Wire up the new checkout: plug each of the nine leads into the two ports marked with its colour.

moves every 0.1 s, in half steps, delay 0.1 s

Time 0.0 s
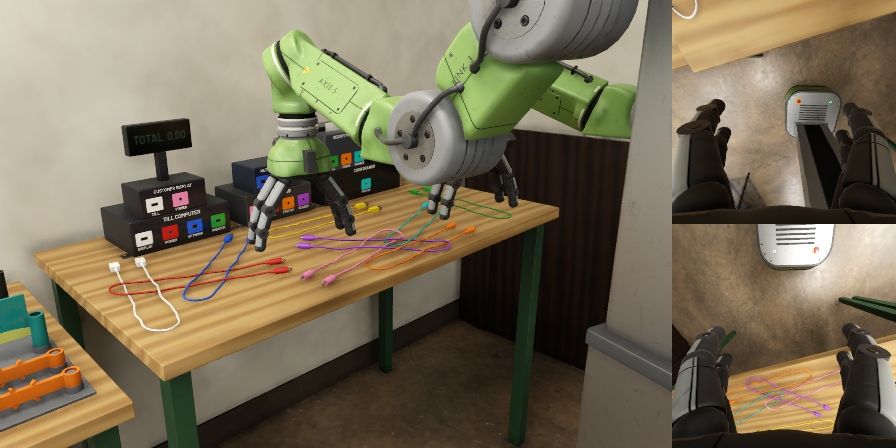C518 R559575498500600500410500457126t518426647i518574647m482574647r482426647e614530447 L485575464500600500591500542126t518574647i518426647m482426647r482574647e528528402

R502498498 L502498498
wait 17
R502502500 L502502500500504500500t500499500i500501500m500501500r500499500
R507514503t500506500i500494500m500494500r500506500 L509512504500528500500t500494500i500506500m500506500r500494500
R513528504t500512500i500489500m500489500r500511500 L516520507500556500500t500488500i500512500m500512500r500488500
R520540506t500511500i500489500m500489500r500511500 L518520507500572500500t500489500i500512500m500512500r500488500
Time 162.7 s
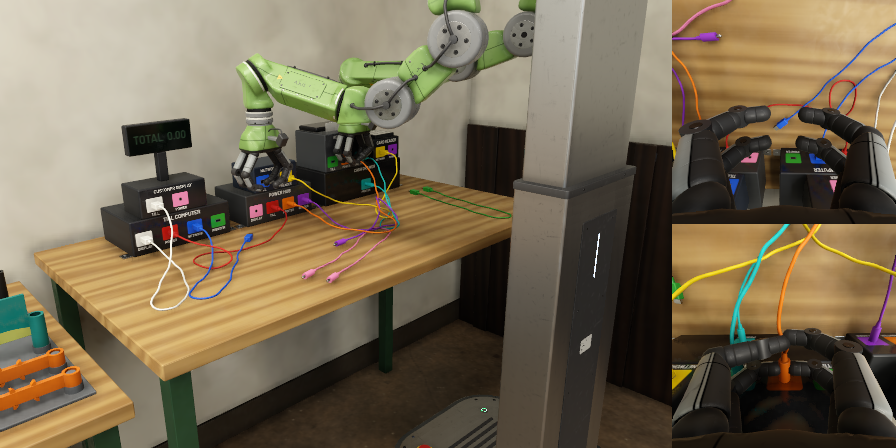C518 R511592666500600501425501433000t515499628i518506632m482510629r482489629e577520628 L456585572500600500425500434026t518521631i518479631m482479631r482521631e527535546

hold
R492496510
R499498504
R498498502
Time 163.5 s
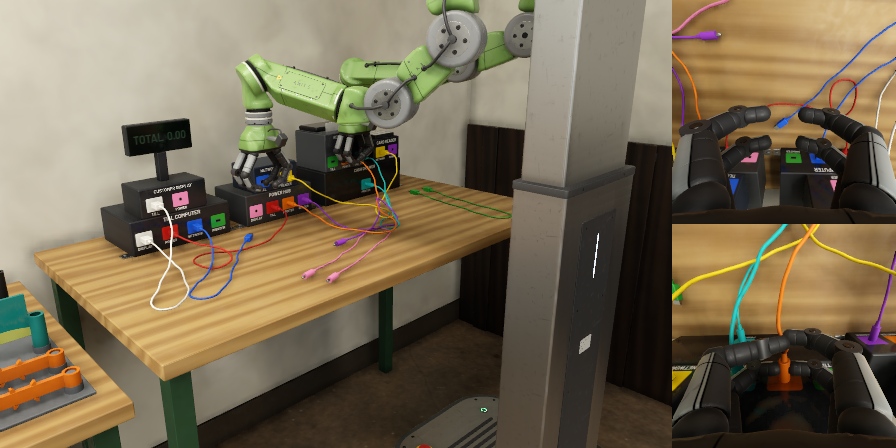C518 R511592666500600501425500434000t515499628i518506632m482511629r482490629e578520628 L456585573500600500425500434026t518521631i518479631m482479631r482521631e527535546

Rt504516484i500469469m500471477r500529477
Rt504499496i500494490m500494495r500506495
Rt504479502i500517498m500513502r500487502
Rt501475503i500521498m500516502r500484502
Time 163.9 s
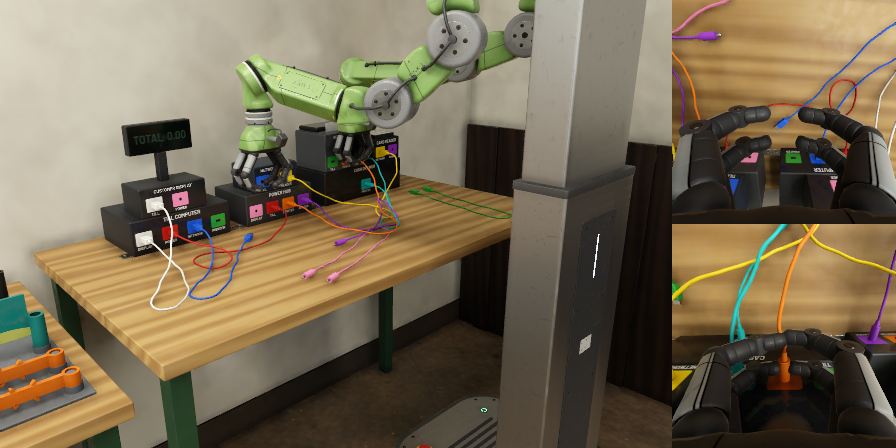C518 R511592666499600501425500434000t518496628i518506631m482511629r482488629e578520628 L456585573500600500425500434026t518521631i518479631m482479631r482521631e527535546

R500500502t500474505i500523500m500518502r500483502
Rt500488502i500512500m500509501r500490501
Rt500499499i500503500m500502500r500491501
Rt500504499i500498501r500492502
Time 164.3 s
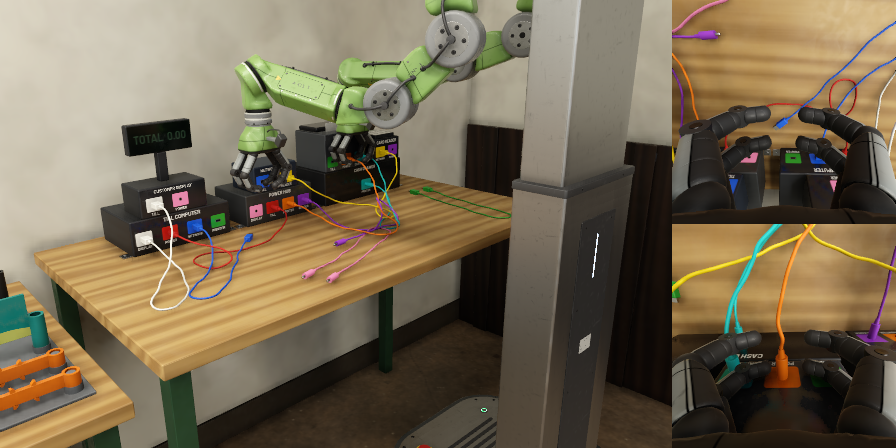C518 R510592666500600501425500434042t518470632i518528630m482528631r482477629e578520628 L456586573500600500425500434026t518521631i518479631m482479631r482521631e528535546

Rr500492502
Rm500499500
R508498500r500492502
R516484497
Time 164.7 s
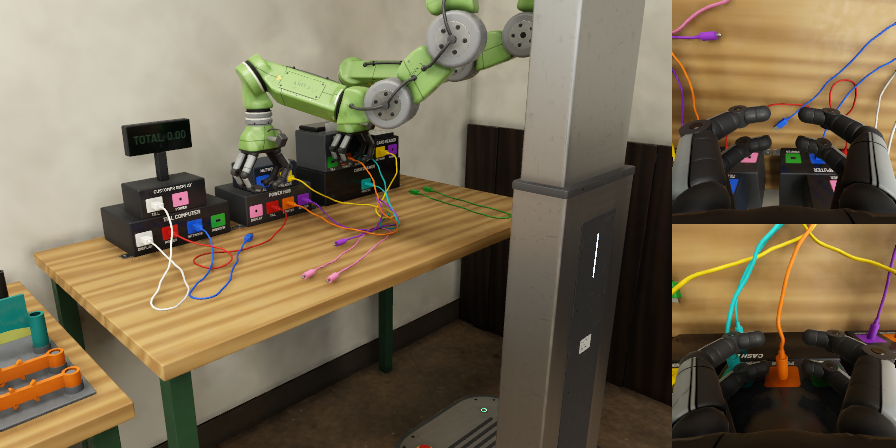C518 R510592666500600501425500434036t518474631i518526631m482526631r482476630e578520628 L456585573500600500425500434026t518521631i518479631m482479631r482521631e528535546

R531472492
R558478482r500498501
R584492479t500503500i500497500m500497500r500503500
R598504491500504500500t500502500i500499500m500499500r500506500
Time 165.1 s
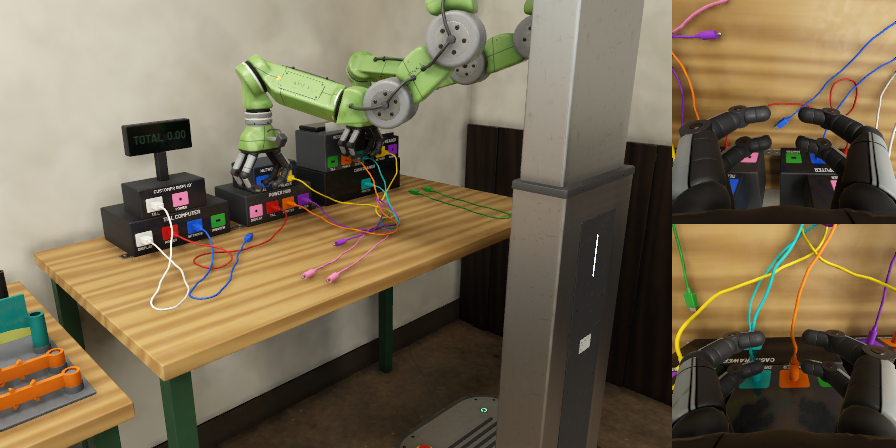C518 R519588664499600501425500434036t518474631i518526631m482526631r482469632e584521625 L456586573500600500425500434026t518521631i518479631m482479631r482521631e528535546

R602510508500508498500t500508496i500488495m500488495r500511496
R597512528498512498500t500500499i500498500m500498500r500503499
R594512540498514498500t500499499i500497499m500497499r500504498
R593514545500514498500t500509496i500484492m500484493r500519491
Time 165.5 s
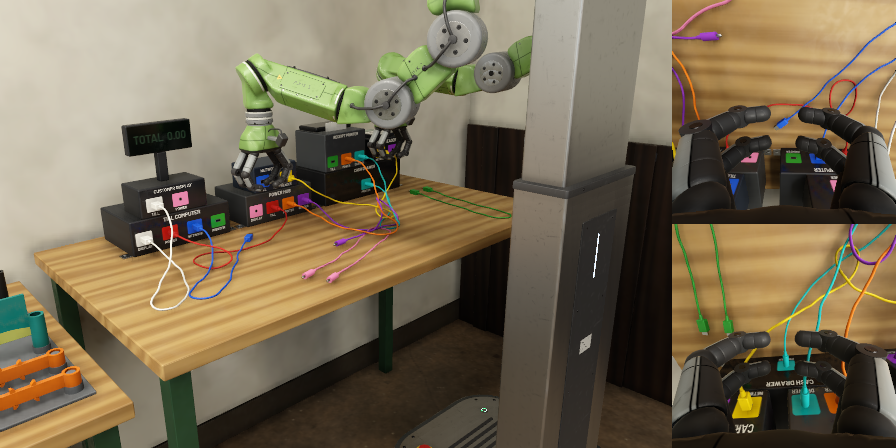C518 R539589667499600500421499439025t518478629i518519629m482520629r482477630e599526620 L456585573500600500425500434026t518521631i518479631m482479631r482521631e527535546

R591516545500512498500t500500501i500502501m500502501r500501501
R585516538500510500500t500499502
R575518530502506500500r500491505e527518493 Le500498500
R559520521502504498500m500505502
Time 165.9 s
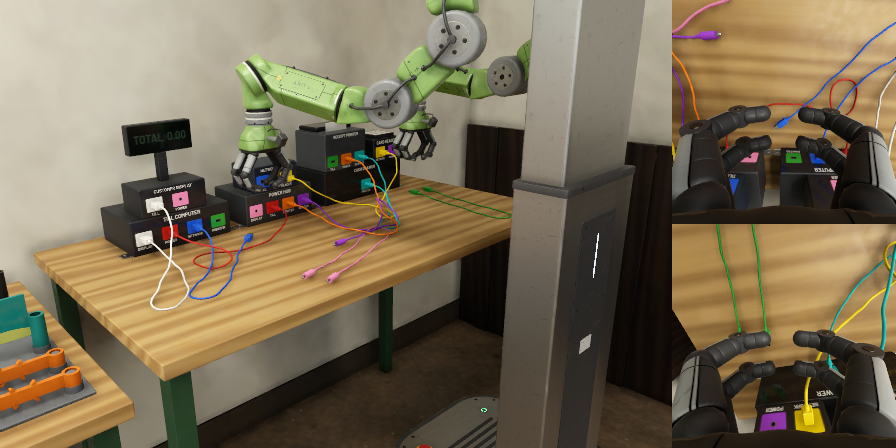C518 R558593676499600499416499446024t518479630i518519630m482519629r482480630e608529619 L456585573500600500425500434026t518521631i518479631m482479631r482521631e527535546

R543518512
R523510504
hold
hold
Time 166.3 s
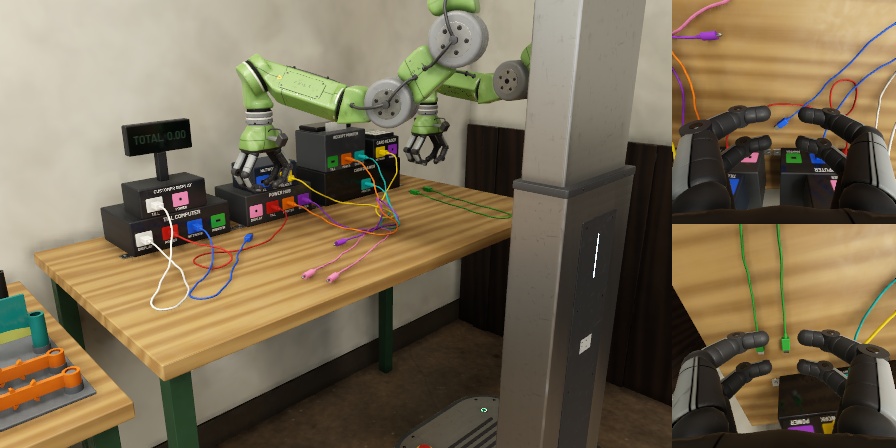C518 R565596679500600500415500447028t518478631i518522630m482522631r482478631e612531617 L456585573500600500425500434026t518521631i518479631m482479631r482521631e527535546

hold
hold
hold
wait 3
R485506517500496500500
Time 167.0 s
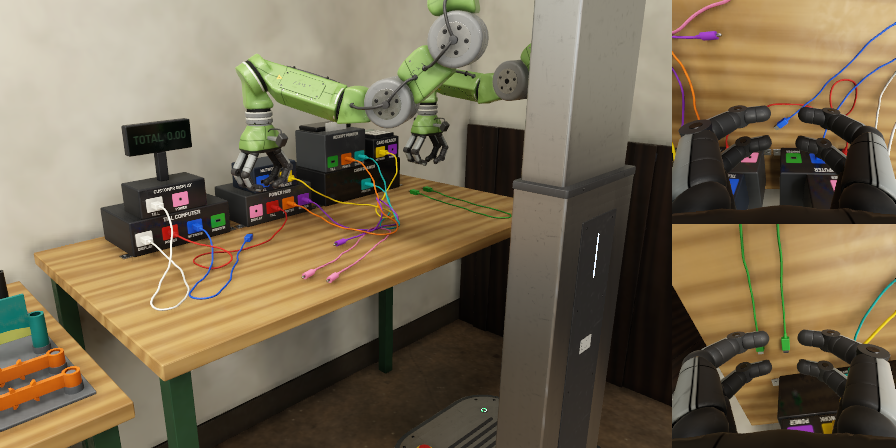C518 R565596679500600500415500447028t518478631i518522630m482522631r482478631e612531617 L456585573500600500425500434026t518521631i518479631m482479631r482521631e527535546

R472520534500494500500
R479554527
R492588510
R502606500
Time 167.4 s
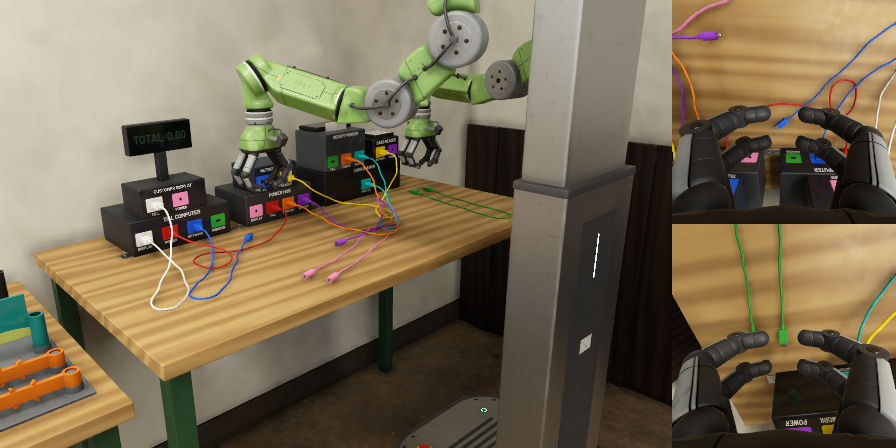C518 R561602683500600499417500445028t518478631i518522630m482522631r482478631e607532623 L456585573500600500425500434026t518521631i518479631m482479631r482521631e527535546

R504602497t500503500i500497500m500497500r500503500
R503568495t500506498i500493497m500492497r500508497
R501528496t500502500i500498500m500498500r500502500
R499508496t500505497i500492496m500492496r500508496
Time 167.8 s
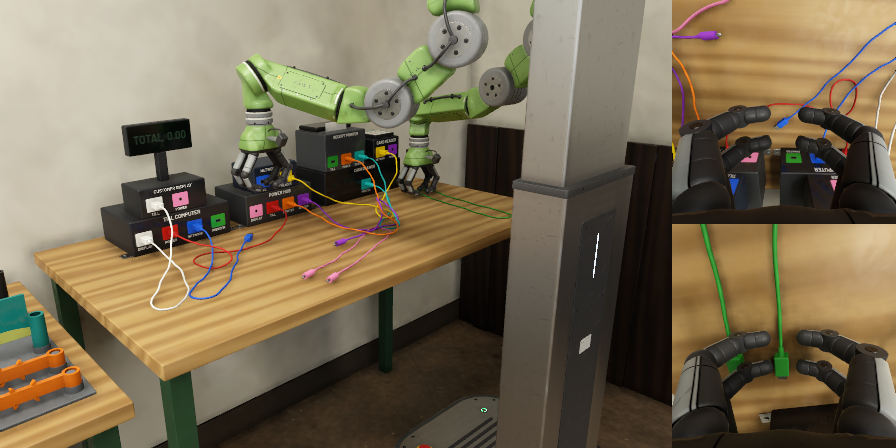C518 R561621684501600499417500445022t518481630i518519630m482519630r482481630e605536626 L456585573500600500425500434026t518521631i518479631m482479631r482521631e528535546

R501506496t500499501i500502501m500502501r500498501
R502504498
R502502500i500504503m500504503
Rt500501502i500499502m500499502r500501502
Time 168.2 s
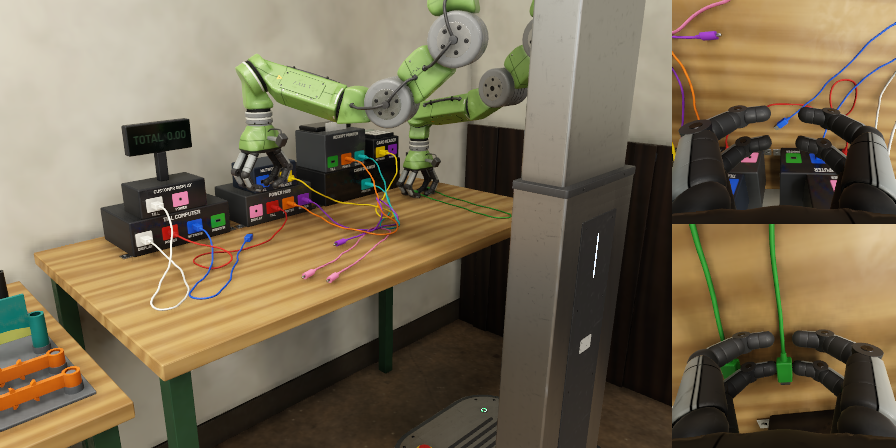C518 R560623683500600500417500445018t518483629i518517629m482517629r482483629e605536625 L456585573500600500425500434026t518521631i518479631m482479631r482521631e528535546

Rt500504501i500496501m500496501r500504501
Rt500505501
Rt500504500i500495500m500495500r500505500
Rt500503500i500495500m500501500r500499500
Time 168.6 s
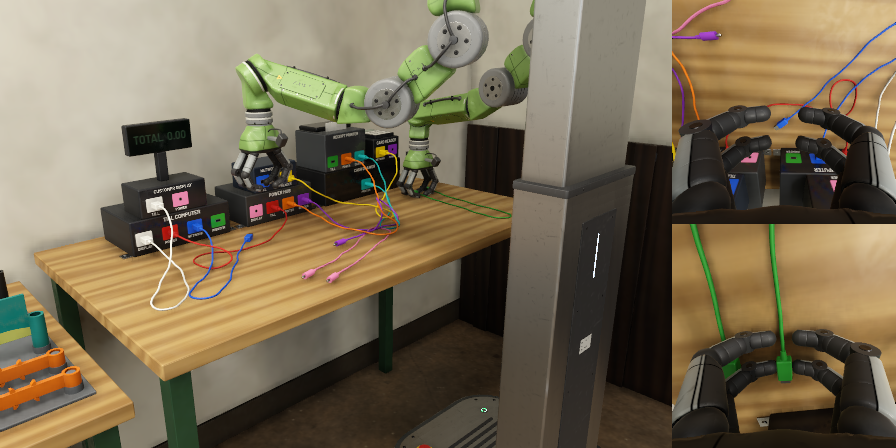C518 R560622683500600500417500445013t518486630i518515630m482515630r482485630e605536625 L456585573500600500425500434026t518521631i518479631m482479631r482521631e527535546

Rt500503500i500495500m500501500r500499500
Rt500503500i500495500
Rt500503500i500496500
Rt500503500i500496500
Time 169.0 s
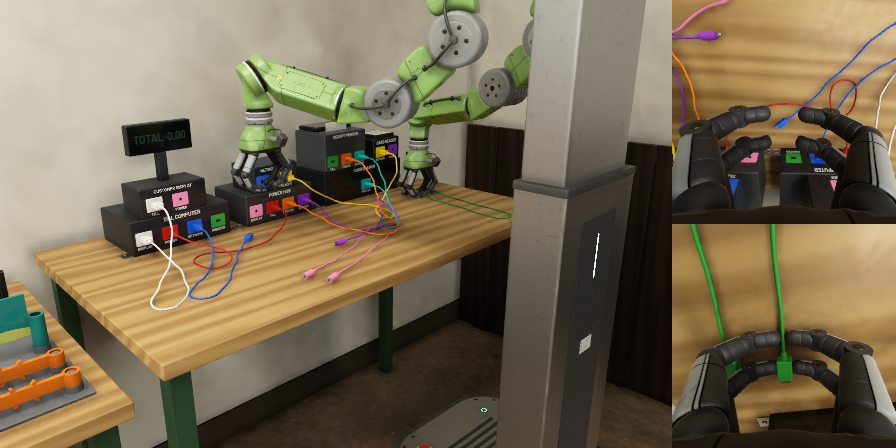C518 R560622683500600500417500445004t518490630i518510630m482516630r482484630e605536625 L456585573500600500425500434026t518521631i518479631m482479631r482521631e527535546

Rt500503500i500496500
Rt500503500i500495500
Rt500503500
Rt500499500i500495500
Rt500510493i500484489m500484491r500517491
Rt500520484i500471474m500470477r500530477
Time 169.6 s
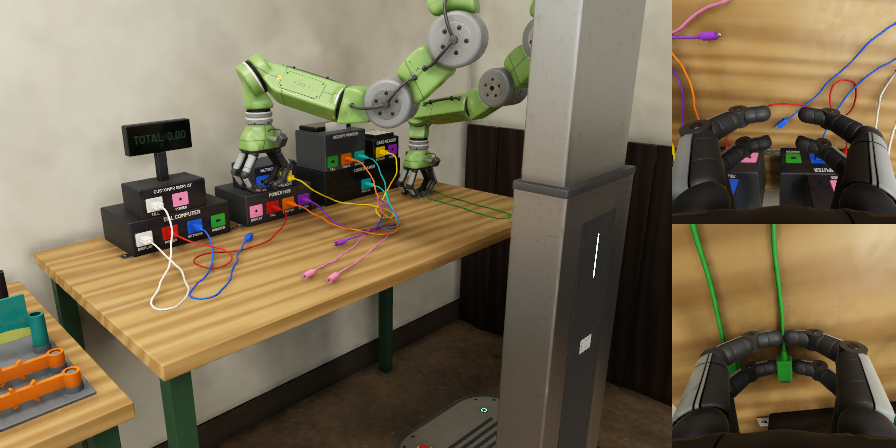C518 R560622683500600500417500445000t518491631i518507631m482516630r482484630e605536626 L456585573500600500425500434026t518521631i518479631m482479631r482521631e527535546

Rt500527475i500465459m500463464r500537464
Rt500524478i500467463
R504498499i500467464r500537465
R504492497t499523478i500465464m500461464r500538464
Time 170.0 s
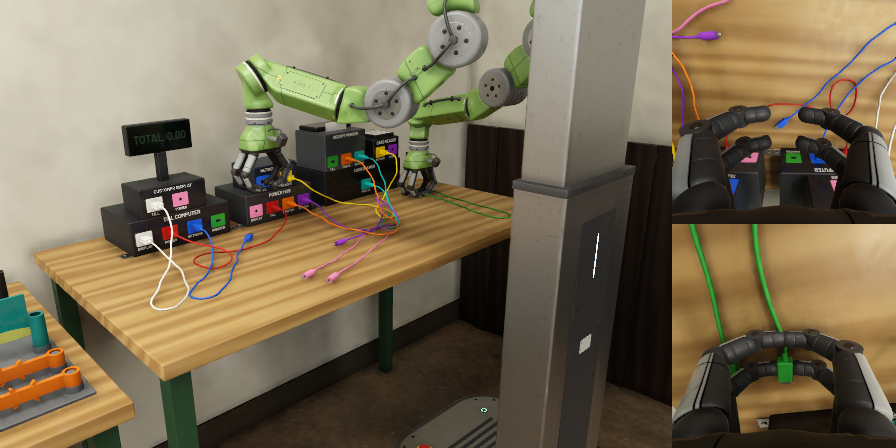C518 R560623683500600500417500445000t520497628i518504628m482515629r482486629e605536625 L456585573500600500425500434026t518521631i518479631m482479631r482521631e527535546

R502480498t498523478i500464463r500539464
R502472500t497524478m500460463r500539463
R502468500t498525477i500464462m500460462r500539462
R502468498t500527475i500464460m500460461
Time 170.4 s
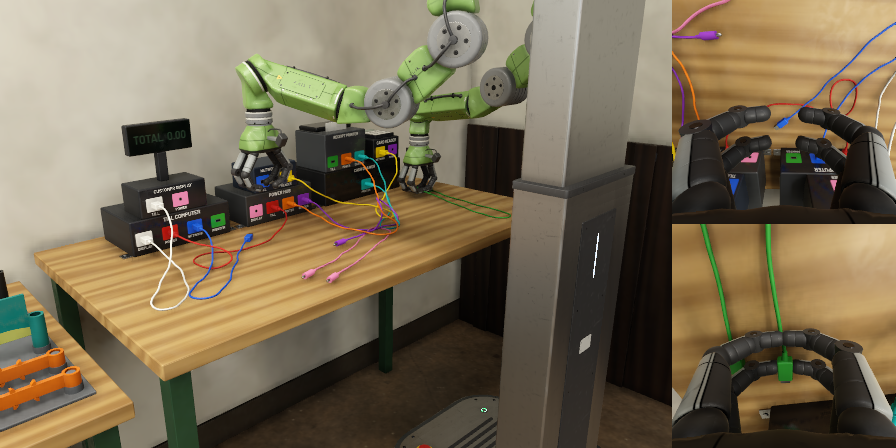C518 R560619683500600500417500445000t518494630i518504629m482515631r482487631e606535625 L456585573500600500425500434026t518521631i518479631m482479631r482521631e528535546

R500478500t502528474i500464460m500460460r500538461
hold
hold
Rt499527475
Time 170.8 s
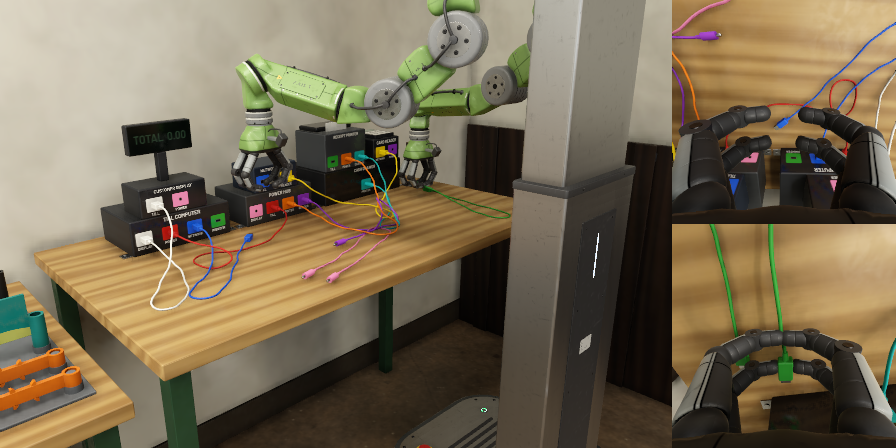C518 R560615683500600500417500445000t520494630i518504630m482515631r482487631e606535624 L456585573500600500425500434026t518521631i518479631m482479631r482521631e528535546

hold
R504492497
R502470498t499527474
R502446498i500463458
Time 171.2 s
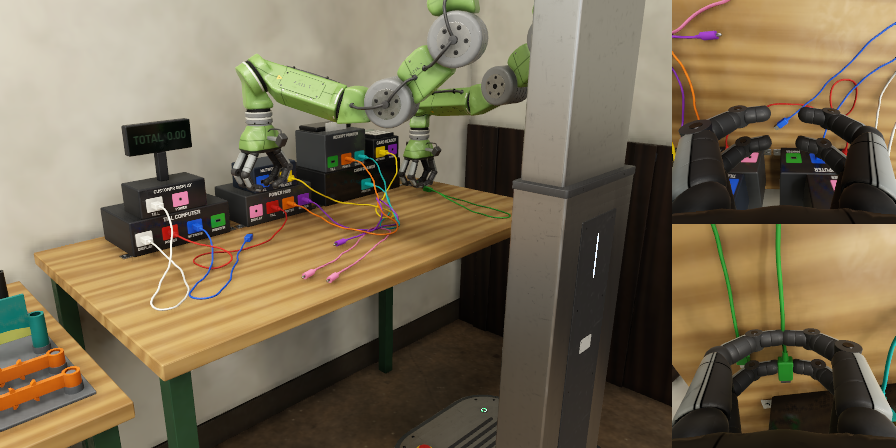C518 R560614683500600500417500445000t519495631i518504631m482515631r482487631e606535624 L456585573500600500425500434026t518521631i518479631m482479631r482521631e528535546

R501418494500498502500
R500406480
R494420450500496500500
R485446423
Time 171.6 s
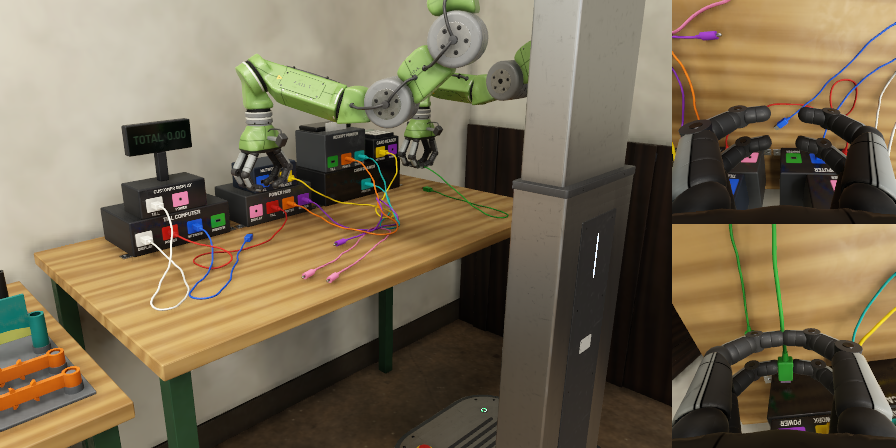C518 R560597680499600501417500444000t518495631i518505631m482515631r482487631e609531621 L456585573500600500425500434026t518521631i518479631m482479631r482521631e528535546

R460470414500494500500
R436484415498492500500
R419490422498492500500
R413492432498494502500
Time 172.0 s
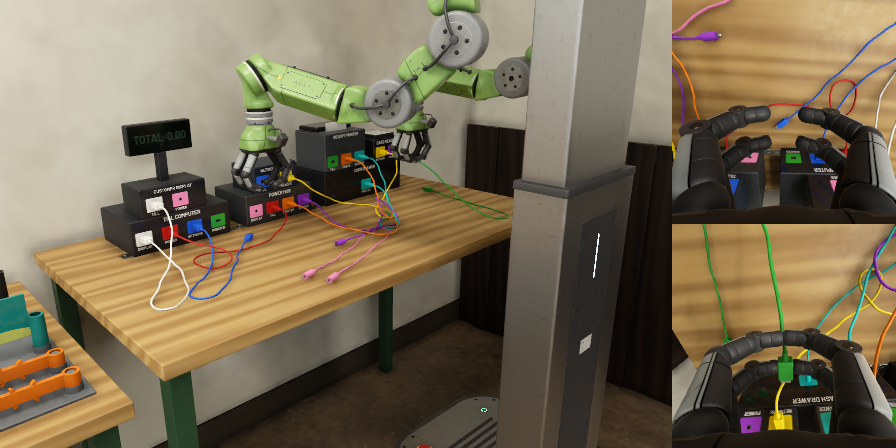C518 R550591662499600501420500440000t518495631i518505631m482515631r482487631e611529613 L456585573500600500425500434026t518521631i518479631m482479631r482521631e527535546

R408492437498494502500
R406492439498494502500
R404494450500494502500e437494511 Le500498500
R401498465500494502500
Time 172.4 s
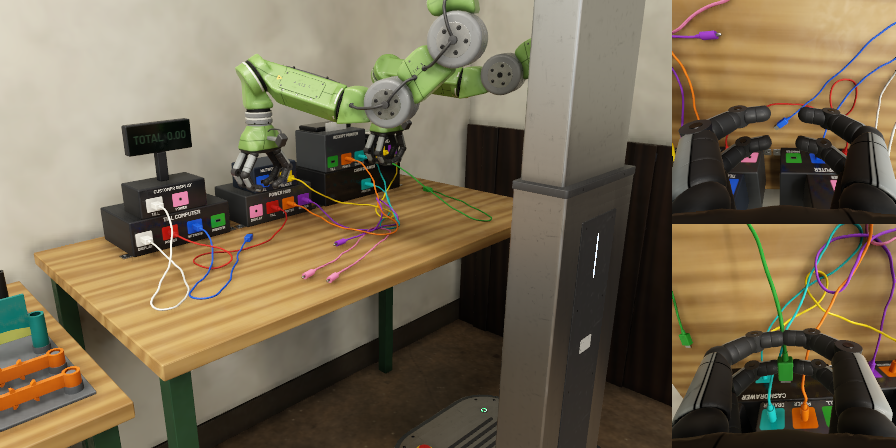C518 R530589649499600501423500437000t518495631i518505631m482515631r482487631e602527614 L456585573500600500425500434026t518521631i518479631m482479631r482521631e527535546

R406504490500494502500
R417508512
R439508522
R462506522
